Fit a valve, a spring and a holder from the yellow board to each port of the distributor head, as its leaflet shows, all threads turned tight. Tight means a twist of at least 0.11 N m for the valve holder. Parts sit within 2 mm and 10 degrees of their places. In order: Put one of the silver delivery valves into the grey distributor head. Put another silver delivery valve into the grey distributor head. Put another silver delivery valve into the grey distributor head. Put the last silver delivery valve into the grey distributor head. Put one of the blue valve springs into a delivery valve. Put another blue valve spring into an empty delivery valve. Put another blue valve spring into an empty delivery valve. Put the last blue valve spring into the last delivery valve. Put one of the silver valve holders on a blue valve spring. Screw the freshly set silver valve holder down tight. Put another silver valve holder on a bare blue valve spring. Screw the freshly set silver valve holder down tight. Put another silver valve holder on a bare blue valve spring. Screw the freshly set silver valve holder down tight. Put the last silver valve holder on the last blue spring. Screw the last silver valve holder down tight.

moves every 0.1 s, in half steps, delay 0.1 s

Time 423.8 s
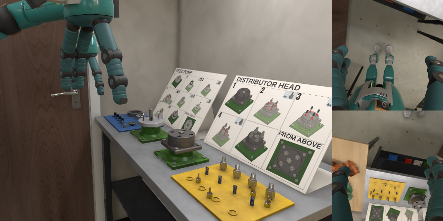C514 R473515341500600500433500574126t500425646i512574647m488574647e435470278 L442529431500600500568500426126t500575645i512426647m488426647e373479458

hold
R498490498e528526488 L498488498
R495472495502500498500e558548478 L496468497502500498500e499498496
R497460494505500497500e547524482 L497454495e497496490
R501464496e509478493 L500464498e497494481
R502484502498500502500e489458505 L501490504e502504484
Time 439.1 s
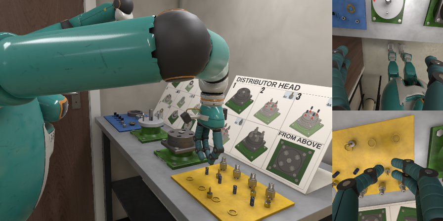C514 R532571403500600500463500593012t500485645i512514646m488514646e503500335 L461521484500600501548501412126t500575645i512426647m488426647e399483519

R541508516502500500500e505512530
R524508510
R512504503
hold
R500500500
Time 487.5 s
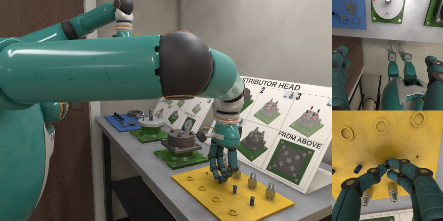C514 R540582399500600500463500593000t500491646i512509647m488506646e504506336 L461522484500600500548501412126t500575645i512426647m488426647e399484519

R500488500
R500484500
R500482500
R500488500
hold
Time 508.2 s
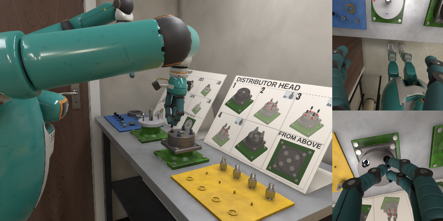C514 R509558446495600505463493593000t500491646i512510648m488504645e500497370 L461522484500600501548501412126t500575645i512426647m488426647e399483519

R500512500
R500514500
R500518500
R500516500e500502500
R500512500e500498500
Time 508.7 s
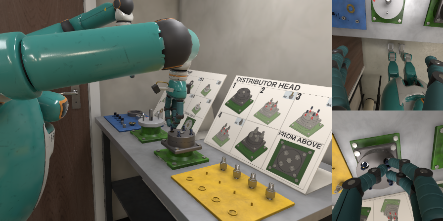C514 R509561446495600505463494593000t500491646i512510648m488504645e500499370 L461522484500600500548501412126t500575645i512426647m488426647e399483519

R500502500
hold
hold
Rt500502499i500495498
Rt500501500i500498499
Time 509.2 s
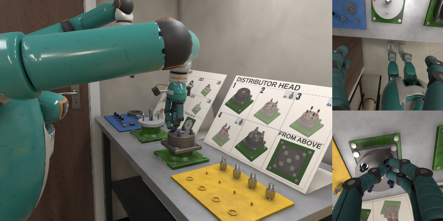C514 R509562446495600505463493593000t500491646i512510648m488504645e500498370 L461521484500600501548501412126t500575645i512426647m488426647e399483519

Rt500499500i500501500m500501500
Rt500498500i500502500m500503500
Rt500497500i500503500m500504500
Rt500496499i500504499m500505500
Rt500494499i500505499m500508500
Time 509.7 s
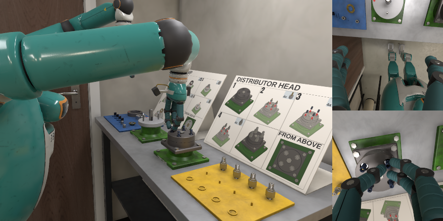C514 R509562446495600505463493593003t500489646i512512648m488506645e500498370 L461522484500600501548501412126t500575645i512426647m488426647e399483519

Rm500508501
Rt500497500i500502500
hold
R502496499
R510478492
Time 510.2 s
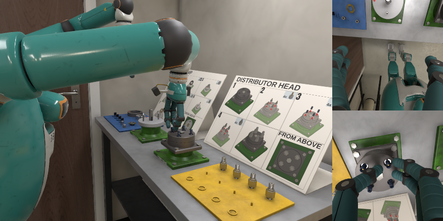C514 R509562446495600505463493593015t500483645i512516647m488514646e500498370 L461522484500600501548501412126t500575645i512426647m488426647e399483519

R523462483500494500500
R547470468500464498500
R567488452499430496500t500499500i500501499m500502500
R577506444499408496500e508512475
R579516445499396494500e507514477
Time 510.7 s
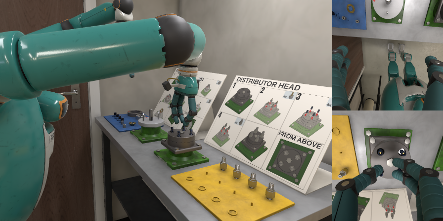C514 R518557439495600503441494580015t500483646i512516647m488515646e501497366 L461521484500600500548501412126t500575645i512426647m488426647e399483519

R576526446499390494500t500499500e507520477
R572534445499390494500e509524478
R570540449502390492500e508526475
R567540452504394493500e506526475
R547544466503418495500e504526482
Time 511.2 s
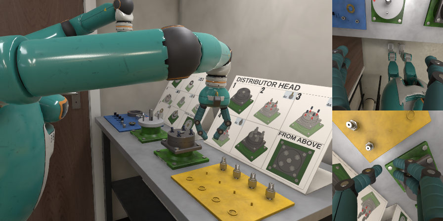C514 R538564424498600499400498495018t500482646i512517646m488517646e503503359 L461522484500600500548501412126t500575645i512426647m488426647e399484519

R525548481501444496500
R510530494500472498500
hold
R500500500
hold
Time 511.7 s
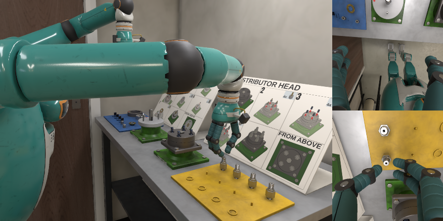C514 R545572419500600500412500452018t500482646i512517646m488517646e504508357 L461522484500600501548501412126t500575645i512426647m488426647e399483519

R502502500500500500500
R503510503
R503522505
R501526502
R502522500
R502512500
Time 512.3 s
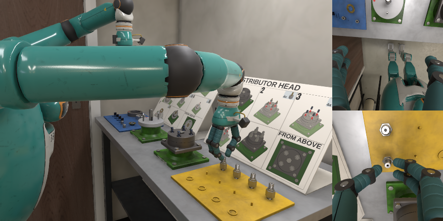C514 R545576419500600500412500452018t500482646i512517646m488517646e504510358 L461522484500600500548501412126t500575645i512426647m488426647e399483519

R500506500
hold
R500500500
hold
Rt500505500i500496500m500496500
hold
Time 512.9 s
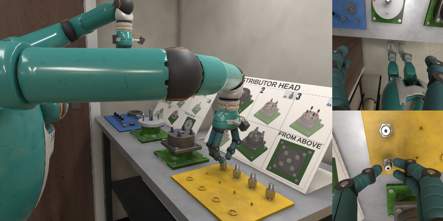C514 R545578419500600500412500452018t500482646i512517646m488517646e504511358 L461521484500600501548501412126t500575645i512426647m488426647e399483519

Rt500505500m500496500
Rt500505500i500496500m500496500
Rt500505500i500496500m500496500
Rt500505500i500496500m500496500
Rt500500499i500501500m500495500
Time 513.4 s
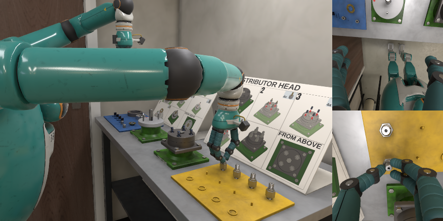C514 R545578419500600500412500452005t500489646i512512647m488511646e504511358 L461522484500600501548501412126t500575645i512426647m488426647e399483519

Rt500499499m500495500
Rm500495500
Rt500503499i500497499m500500499
Rt500507498i500494498m500499498
Rt500508497m500499498
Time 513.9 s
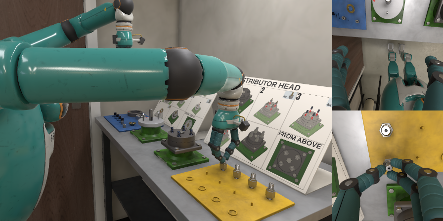C514 R545578419500600500412500452003t500489645i512513646m488506646e504511358 L461522484500600500548501412126t500575645i512426647m488426647e399483519

Rt500506498i500494498
R500498500
R500494500
R500490500
R500488500
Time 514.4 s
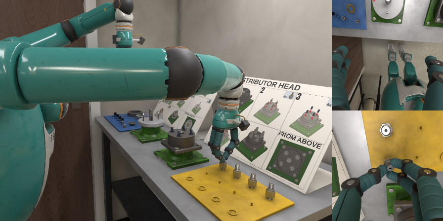C514 R545577419500600500412500452000t500492644i512512646m488505645e504511358 L461522484500600501548501412126t500575645i512426647m488426647e399483519

R500484500
R500486500
hold
hold
hold
R495470503t500505498i500492497m500498500
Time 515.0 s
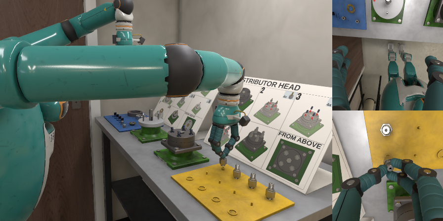C514 R545574420500600500412500452000t500492644i512512646m488505645e504509358 L461522484500600501548501412126t500575645i512426647m488426647e399483519

R489440512500498500500t500506498
R477422529500490500500
R461424544498482501500i500491497e490458535
R452424555497478503500m500498499e485456546
R448430562497476503500e481462555
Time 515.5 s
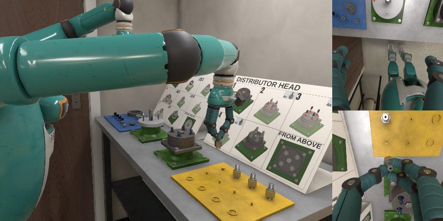C514 R541560425500600499416499446000t500493645i512512646m488504645e503502362 L461521484500600501548501412126t500575645i512426647m488426647e399483519

R443442567497476503500
R440454572497474503500
R438472574495474503500
R438490574495476503500
R451506560498482501500
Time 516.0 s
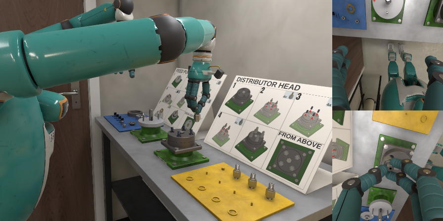C514 R526546444497600496430495429000t500492645i512512647m488503644e496495379 L461522484500600501548501412126t500575645i512426647m488426647e399483519

R466514539500488502500
R483510519
hold
hold
hold
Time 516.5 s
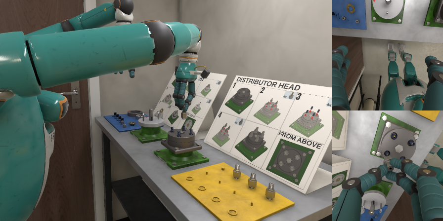C514 R518547453496600495437493422000t500492645i512512647m488503644e492497388 L461522484500600501548501412126t500575645i512426647m488426647e399483519

R502512500498510501500
R504522499497520503500
R504524499497520505500
R504518499499514504500
R500516500
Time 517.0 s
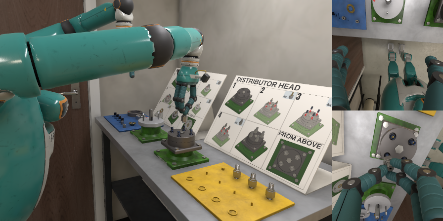C514 R518551453493600494430491429000t500492645i512512647m488503644e492499389 L461522484500600500548501412126t500575645i512426647m488426647e399483519

R500514500500502500500e502500499
R500514500
R500516500
R500518500
R500518500
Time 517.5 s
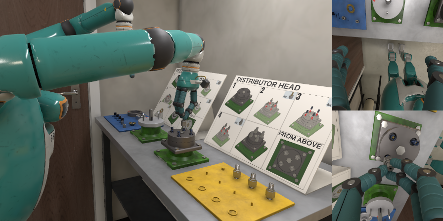C514 R518555453492600494428490432000t500492645i512512647m488503644e492501389 L461522484500600500548501412126t500575645i512426647m488426647e399484519

hold
hold
R500500500
hold
R500500500500508498500t500507497i500490496m500498499
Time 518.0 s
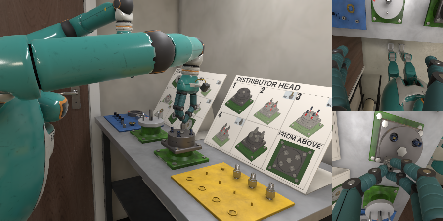C514 R518557453492600494428490432000t500493645i512512647m488503644e493502388 L461521484500600501548501412126t500575645i512426647m488426647e399483519

R502500499504544491500t500508497m500497499
R503500497508582483500i500489496
R503500497507604487500t500506497i500490496m500498499e516486465
R503500497503612497500t500507497i500490496
R504500499500614500500t500507496i500493497
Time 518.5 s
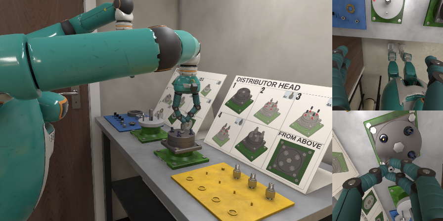C514 R519557452500600500401500485000t500493645i512511646m488502644e496500382 L461521484500600501548501412126t500575645i512426647m488426647e399483519

R503500497500614502500t500508496i500493497e501492496
R503500497500614502500m500499500
R503500497500616502500i500492497
R500500498500616502500e501490494
R500500500500616500500
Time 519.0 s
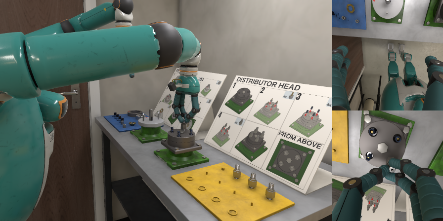C514 R519558450500600500438500579000t500495644i512509646m488501644e496499380 L461521484500600501548501412126t500575645i512426647m488426647e399483519

R500500498500616500500
R502500499500616500500e499488496
R502500500500616502500
R502498500500616500500
R502500499500616500500e499488498
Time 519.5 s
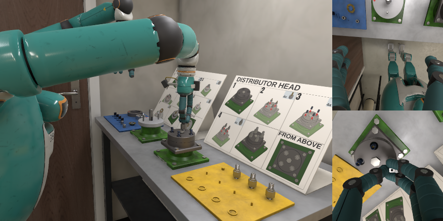C514 R517558450500600500538500593000t500495644i512506644m488502644e497496379 L461521484500600501548501412126t500575645i512426647m488426647e399483519

R502498499500616502500
R502498499500618502500
R502500499498618501500e495486505
R504500499498616501500
R504500499498616500500t500507497i500497499m500497499
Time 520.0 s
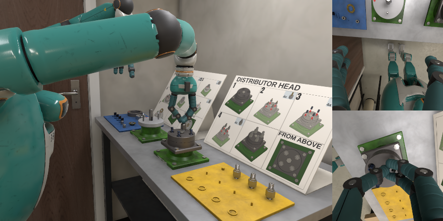C514 R516558451500600500599500512000t500496644i512504644m488502644e496493379 L461522484500600500548501412126t500575645i512426647m488426647e399483519

R505500497498616500500e495486505
R505500497498616501500
R505500497498618501500
R503500497498618501500e492488506
R503500497498616501500
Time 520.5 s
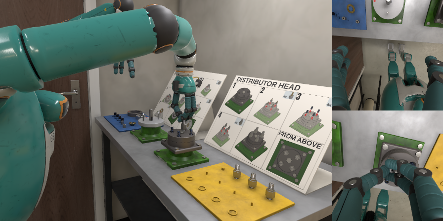C514 R517558453500600501559500419000t500496644i512504644m488500644e494490381 L461522485500600500548501412126t500575645i512426647m488426647e399483519

R501500496498612501500
R499500494498578501500
R496500493500534502500
hold
hold
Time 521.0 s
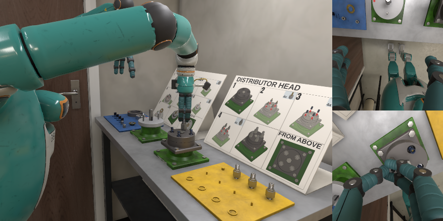C514 R518558453501600501496501400000t500495644i512503644m488499643e493489383 L462522484500600500548501412126t500575645i512426647m488426647e399483519

R493494494
R493488494t500510495i500496499m500498499
R493482494t500511495m500497499
R493478494e494482501
Rt500506496i500502500m500502500
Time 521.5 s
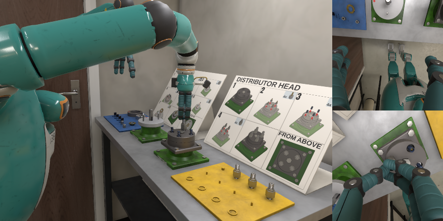C514 R518556453500600501496501400000t500496644i512501644m488499643e493488383 L462522484500600500548501412126t500575645i512426647m488426647e399483519

R495494497t500494500i500509502m500510502
Rt500486502i500513503m500515503
Rt500486503i500513503m500515503
hold
Ri500510502
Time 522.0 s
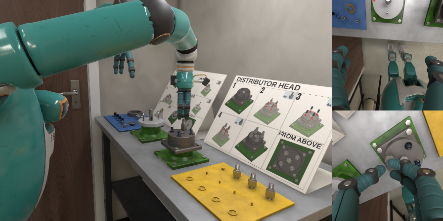C514 R517554453500600501497501400008t500486645i512510645m488513646e492486383 L461522484500600500548501412126t500575645i512426647m488426647e399483519

Ri500509502
R500500498500492500500i500505501
R499496494500454500500i500500501
R498496489500412498500i500498500
R498498491500392498500
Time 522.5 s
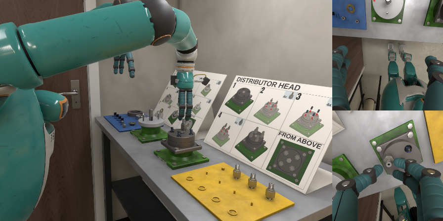C514 R517554452500600500519500402017t500483646i512518647m488516647e492487382 L461522484500600500548501412126t500575645i512426647m488426647e399483519

R501498494500388498500e506506491
R503500495500388500500
R503498497500388500500
R505498497500388498500e505510495
R505500497502388499500
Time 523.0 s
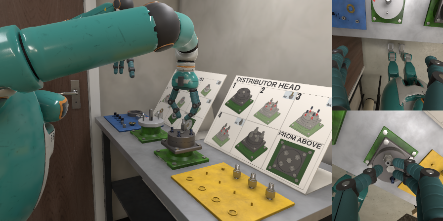C514 R517554450500600500594500466016t500483646i512516647m488516647e495490379 L461522484500600500548501412126t500575645i512426647m488426647e399484519

R506500499500388498500
R506500499500388498500e501510502
R506500501500388500500
R506500501500388500500
R503504503500388498500e503510505
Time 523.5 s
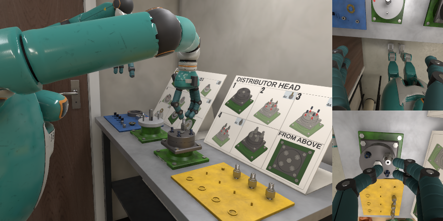C514 R519554450500600500577500563016t500483646i512516647m488516647e495492379 L461521484500600501548501412126t500575645i512426647m488426647e398483519

R503500505502388499500
R503498505500388498500
R503498505500388498500e498508508
R501500506500388498500
R499500506500388498500
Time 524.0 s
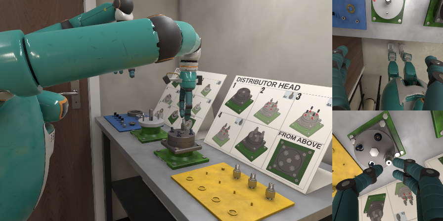C514 R520554451500600500485500599016t500483646i512516647m488516647e496495380 L461521484500600501548501412126t500575645i512426647m488426647e399483519

R499502506500388500500e499506506
R499500504500388500500
R497500503500388498500
R495500503502388499500
R495500503502388499500e500502502
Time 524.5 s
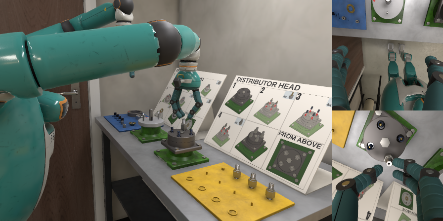C514 R519554452500600500407500538016t500483646i512516647m488516647e496498382 L461521484500600501548501412126t500575645i512426647m488426647e399484519

R496500501500388498500
R494506501500388498500
R494520499500388498500e505512497
R496518499500388498500e505510495
R497510497500396498500t500505500i500495500m500496500e503508495
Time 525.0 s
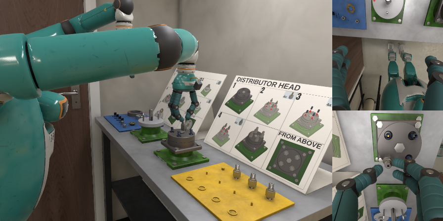C514 R518556453500600500420500440016t500483646i512516647m488516647e496500381 L461522484500600500548501412126t500575645i512426647m488426647e399484519

R497506497500434500500t500506500i500494500m500495500e503506497
R498500500500474500500t500506500
R500502500500496500500t500506500i500494500m500495500
Rt500501499i500494499m500495500
Ri500499499m500495500
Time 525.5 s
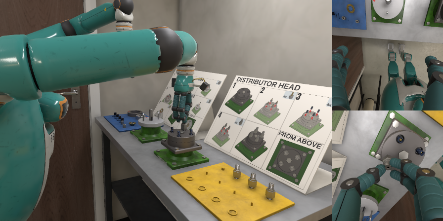C514 R517557452500600500450500413005t500489647i512511648m488510647e497501381 L461522484500600500548501412126t500575645i512426647m488426647e399484519

Rm500495500
Rt500505498i500496498m500499499
Rt500511496i500492497m500496497
R500500500t500513495i500490497m500495497
R500500500500508500500t500508497i500493498m500498499
R502500500500548500500i500492497
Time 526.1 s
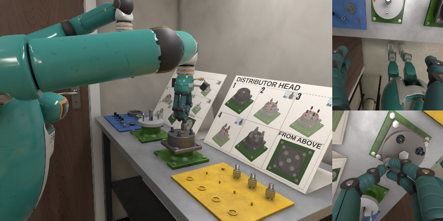C514 R517557452500600500450500414000t500490645i512511647m488504644e497501381 L461522484500600500548501412126t500575645i512426647m488426647e399484519

R504500501500592502500t500508497i500490497m500499500
R504500501500614502500t500509496i500490496e497494503
R504500501500620502500
R506500499500620502500t500510496i500490496m500499499
R506500499500620502500i500489496m500498499e498494501
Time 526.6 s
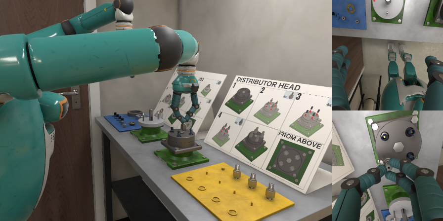C514 R518557453500600500403500474000t500491645i512510647m488502644e496500381 L461521484500600501548501412126t500575645i512426647m488426647e399483519

R504500499500620502500t500511495i500488495m500497499
R505500497500620500500t500512494i500486494m500497498
R505502497500618502500m500497498e500492498
R505500497500618502500
R503500497500620502500
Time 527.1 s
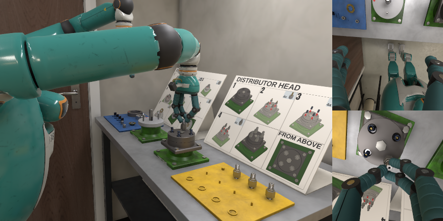C514 R519557452500600500433500574000t500492645i512510647m488501643e496499381 L461522484500600501548501412126t500575645i512426647m488426647e399483519

R503500497498620500500e501490494
R503500497498620500500
R501500494500620502500
R501500494500620502500e499488494
R501500496500620500500
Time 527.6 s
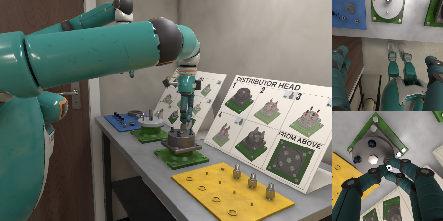C514 R519557450500600500535500593000t500492645i512510647m488501643e497497379 L461521484500600501548501412126t500575645i512426647m488426647e399484519

R499500496498620500500
R499500496498620501500e497486497
R499500498498620501500
R499500498500620500500
R499502498500620500500e496486501
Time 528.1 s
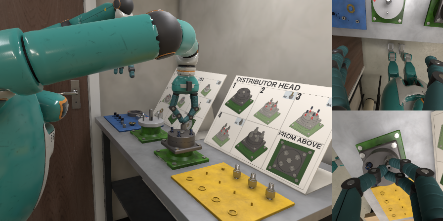C514 R517557450500600500599500511000t500492645i512510647m488501643e496493379 L461522484500600500548501412126t500575645i512426647m488426647e399484519

R499502498498620501500
R498500500497620503500
R498502500500612502500e495488505
R499502498498572500500
R499500496498528500500
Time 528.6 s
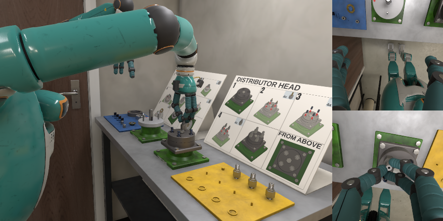C514 R517558451500600501556500417000t500491645i512510647m488501643e494490380 L461522484500600500548501412126t500575645i512426647m488426647e399483519

hold
hold
R499502498500548502500
R498502500500588502500
R498502500500568502500
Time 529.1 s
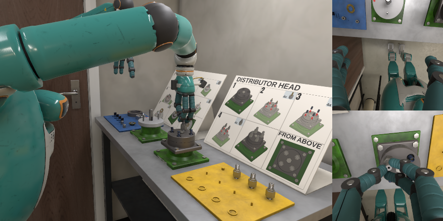C514 R517557452501600501534500406000t500491645i512510647m488501643e494489381 L461522484500600500548501412126t500575645i512426647m488426647e399483519

R499502498498526501500
hold
hold
R500500500500500500500
hold
hold
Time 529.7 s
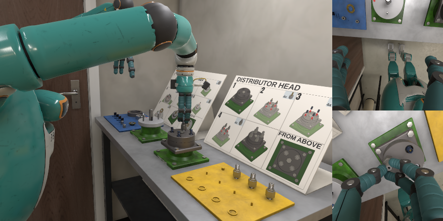C514 R517557452500600500503500400000t500491645i512510647m488501643e493489382 L461522484500600500548501412126t500575645i512426647m488426647e399483519

hold
Rt500510496i500488495
Rt500504498i500495498m500499500
Rt500499500i500501500m500501500
Rt500498500i500502500m500502500
Rt500497500i500503500m500504500
Rt500496500i500504500m500505501
